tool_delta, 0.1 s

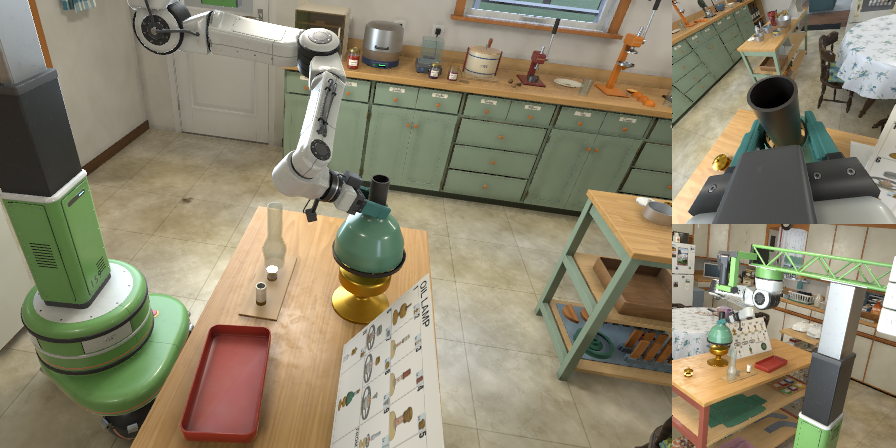R 145 524 863, 86 43 28, 31 0 -95, 58. Base. Camera 840, 5 56 83, 100 -9 0

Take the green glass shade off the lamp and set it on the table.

R530500486500500500490 B500500500
